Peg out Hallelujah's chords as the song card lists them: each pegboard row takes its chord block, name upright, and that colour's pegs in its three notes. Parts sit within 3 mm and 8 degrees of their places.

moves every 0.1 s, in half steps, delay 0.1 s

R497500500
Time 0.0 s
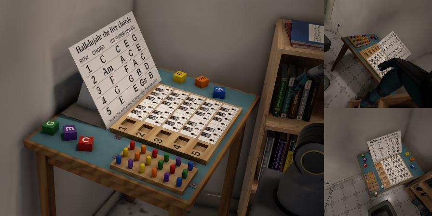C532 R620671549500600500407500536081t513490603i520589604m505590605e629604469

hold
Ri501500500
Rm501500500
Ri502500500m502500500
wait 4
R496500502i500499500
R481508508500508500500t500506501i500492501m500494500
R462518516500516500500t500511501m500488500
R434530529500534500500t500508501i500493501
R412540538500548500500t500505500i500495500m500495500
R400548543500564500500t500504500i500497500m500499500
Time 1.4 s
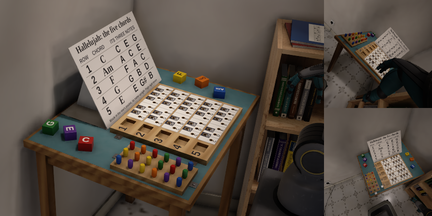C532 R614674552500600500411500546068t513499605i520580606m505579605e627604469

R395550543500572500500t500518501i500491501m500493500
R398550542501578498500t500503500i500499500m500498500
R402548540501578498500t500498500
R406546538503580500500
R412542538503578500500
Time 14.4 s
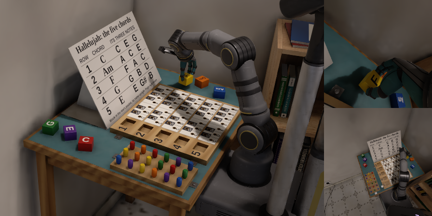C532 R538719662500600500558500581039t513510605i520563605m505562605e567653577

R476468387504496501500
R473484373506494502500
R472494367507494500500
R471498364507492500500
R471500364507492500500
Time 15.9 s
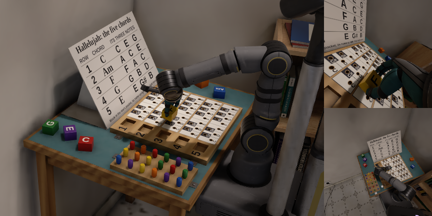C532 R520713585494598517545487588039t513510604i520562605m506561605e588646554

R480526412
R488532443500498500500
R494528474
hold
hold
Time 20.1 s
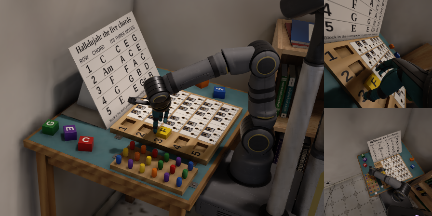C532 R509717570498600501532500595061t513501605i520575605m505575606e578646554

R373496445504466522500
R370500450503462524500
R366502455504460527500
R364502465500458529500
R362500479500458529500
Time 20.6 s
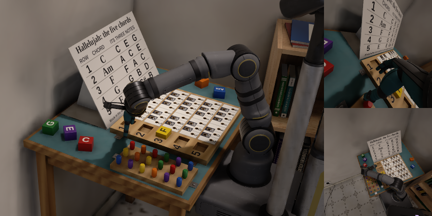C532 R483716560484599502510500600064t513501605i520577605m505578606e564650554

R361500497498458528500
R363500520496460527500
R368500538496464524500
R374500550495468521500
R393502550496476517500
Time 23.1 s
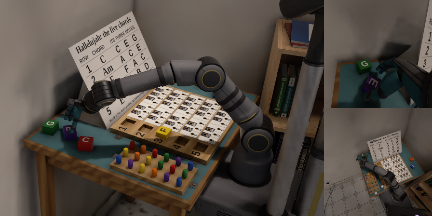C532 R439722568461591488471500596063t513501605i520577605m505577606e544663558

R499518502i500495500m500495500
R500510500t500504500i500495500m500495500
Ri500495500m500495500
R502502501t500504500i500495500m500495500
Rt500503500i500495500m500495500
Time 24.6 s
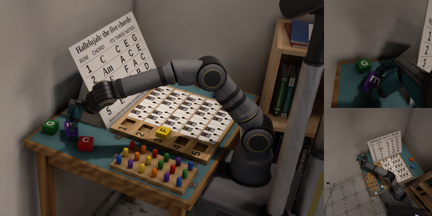C532 R441720567461591487469500595039t513511605i520562605m505563605e546661558

R625470452501428506500m500491498
R619490460501426503500
R602498471501432503500
R586500481501440503500
R574500490499446504500
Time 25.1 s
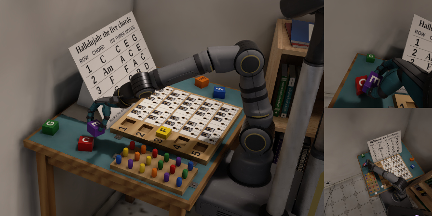C532 R463713558467590472431498573039t513511604i520562605m506562605e572648558

R565500496499450504500
R559498499499454504500
R556498499499454504500
R566498499497446505500
R582498500497430505500
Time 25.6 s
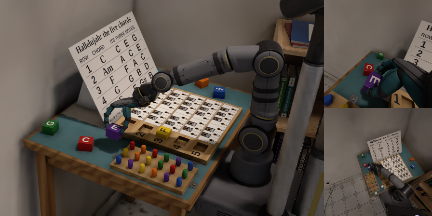C532 R477714556477590462411496545039t512511604i520562605m506562605e585646554

R595496502493416507500
R604494503493410507500
R608496506492408509500
R611496508491406506500
R615500508492406504500
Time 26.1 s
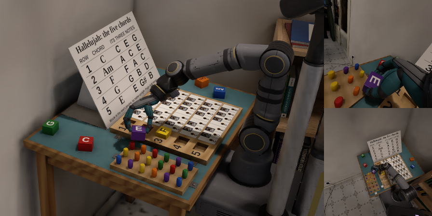C532 R496713555497588452401492493039t512511604i520562605m506562605e591646555

R620500509492406502500
R627500509491406499500
R636500510492406497500
R640504511493412495500
R641510509493420495500
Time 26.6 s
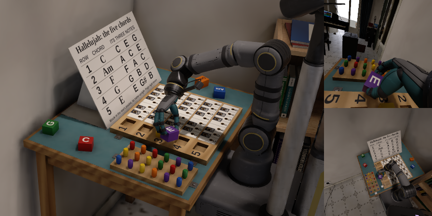C532 R522713556525586455425487435039t512511604i520562605m506562605e588646557

R620520509495438497500
R585532507496460495500
R550532505
R524522504501490496500
hold
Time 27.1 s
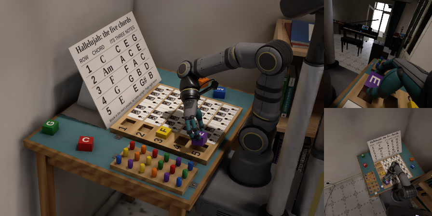C532 R544717557541584465455485412039t512511604i520562605m506562605e589646557

hold
R499502502
hold
hold
hold
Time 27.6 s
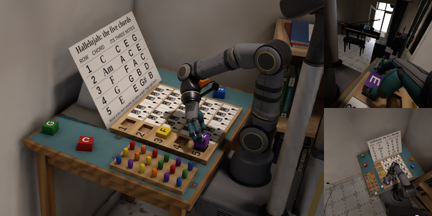C532 R545719557543584466457486411039t512511604i520562605m506562605e588646558

R499500497497506498500
R498502492493512495500t502518497m499491497
R498504492
R499506494
R500508500
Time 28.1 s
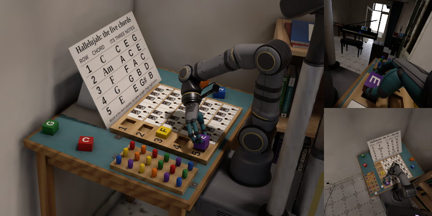C532 R545719556542582462453485413039t513510604i520562605m505562605e588646558

R501510503
R497508508
R495506511
R495502511504500501500
R498502506508500503500
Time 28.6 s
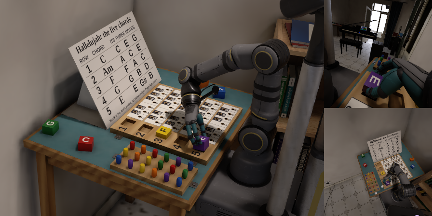C532 R545721557542582462452485414039t513510604i520562605m505562605e587646558

R501504498515500506500
R505506493522500510500
R504510491527500511500
R504512491525500510500
R501516491
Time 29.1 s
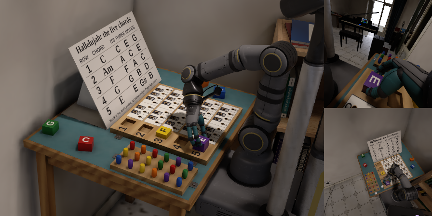C532 R545722557538588473453493412039t513510604i520561605m505561605e592646556

R500518493509500501500i500493499m499493499
hold
hold
hold
hold
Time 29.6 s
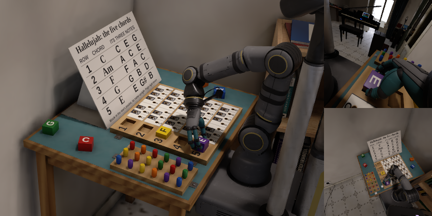C532 R545724556537590478453498412040t513508604i521560605m505562605e595646554

R500496500t501527495i499491498m500490497
R502488501500500500500t501528494i498490498m500489497
R501482503t501529494
R499478502i498489497
R499482502
hold
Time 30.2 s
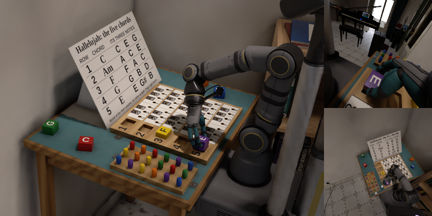C532 R545721556537590478453498412039t512510604i520561605m505563606e596646553

hold
R499498502
R499498502
hold
Rt502527495m500487496
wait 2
R497482508500504500500
R495468518501512498500
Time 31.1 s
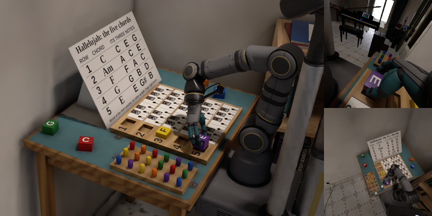C532 R545720556537590478453498412039t512510604i520561605m505563606e597646553

R489464534504532498500
R486472546508552496500
R482482551509568494500
R483488549510574492500
R485494548511576491500
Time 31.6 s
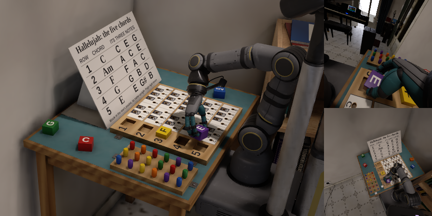C532 R543715562533590472433501426039t512510605i520561605m505563606e600647551

R486496546510578490500
R487500544508578488500
R487500544506578487500
R487502544506576487500
R485506548503576488500
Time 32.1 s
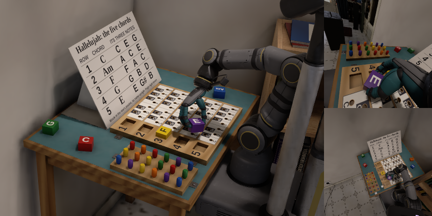C532 R540714572521590462404512477039t512510605i520561605m505563606e607649543

R484514552503576488500
R484524552501572488500
R487534544501552491500
R491540530
R493532517
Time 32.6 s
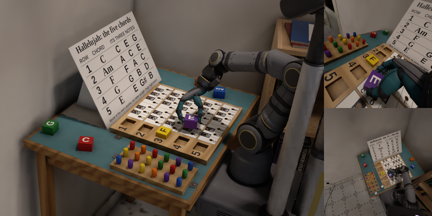C532 R537718580509589456404520521039t512510605i520561605m505563606e606650540

hold
R498508503
hold
hold
hold
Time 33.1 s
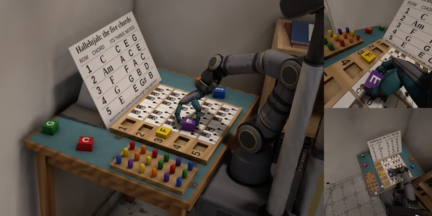C532 R536722582508590456405520525039t512510605i520561605m505563606e604649542

hold
R499502502
R499506502
R499508502
hold
R499504502
hold
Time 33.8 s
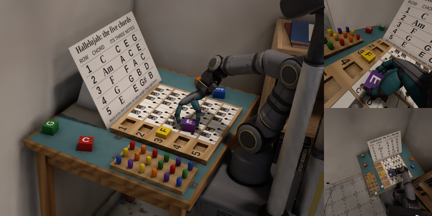C532 R536723582508590456405520525039t512510605i520561605m505563606e604649542

hold
Rt501514498i500494499m500493498
R500502500t500501500i500501500m500500501
R500500500t500499500m500501500
R500496500t500499500i499502500m500502500
R496478499t500499500i500502500m500502500
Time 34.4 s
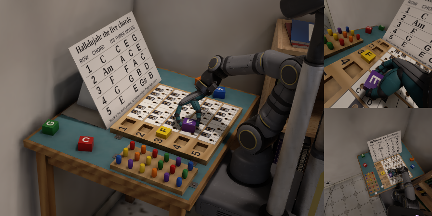C532 R536723582507590456405520525043t513508605i520562605m505564606e604649542

R486462495502500501500m500501500
R452456485506498502500t500495499i500508500m500508499
R415464469511494502500t500492499i500513500m500512499
R384478457515492503500t500494500
R368488449517488504500t500497500
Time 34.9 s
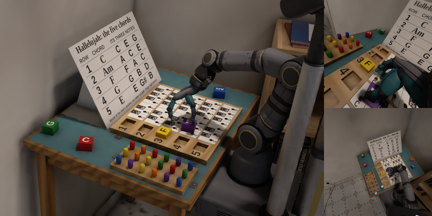C532 R528717580508591460405519524058t513502604i520573605m505573605e604649542

R363494445520486506500
R360498443523484509500t500501500
R358500442525484510500
R358500442525484510500
R358498442525484512500
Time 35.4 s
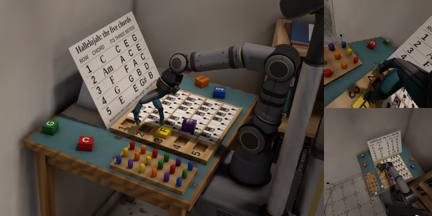C532 R500716570509597475402513517063t512501604i520577605m505577605e593646550

R358498442524484514500
R358498442523484513500
R358498442521484512500
R360500446519486511500
R370502450517490511500
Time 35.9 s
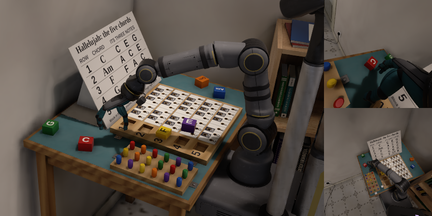C532 R472715559504600492400505507063t512501604i520577605m505577605e574647560

R396506461513494509500
R424510473508496506500
R457510485
R479506495502498504500
R493502500
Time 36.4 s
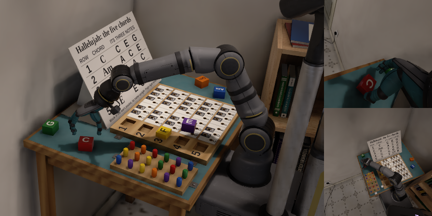C532 R454717553501600500400501503063t512501604i520577605m505577605e557654562

hold
R501500503500500500500
hold
hold
R500500500
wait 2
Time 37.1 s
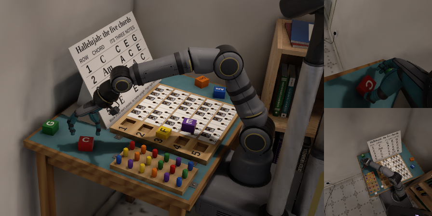C532 R454717553500600500400500503063t512501604i520577605m505577605e556654562

hold
R504510508
R505520513500498500500
R505534513
R503542509t500505500i500496500m500497500
R502540504t500507500i500494500m500495500
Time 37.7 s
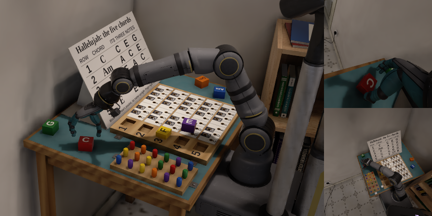C532 R454720554500600500400500502063t512501604i520577605m505577605e556654563

R501530503i500494500m500495500
R502518501t500506500i500494500m500495500
R502512501t500505500i500494500m500495500
Rt500505500i500494500m500495500
Rt500505500i500495500m500495500
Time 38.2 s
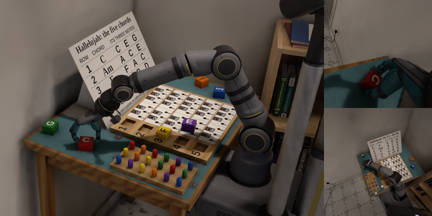C532 R454726554500600500400500502047t513509604i520568605m505570605e555655563

R499500502t500504500i500495500m500495500
Rt500499500i499500500m500495500
Rt500503500i499499500m500499500
Rt501510499i499496499m500498499
R502494501t501517498i499493499m500495499
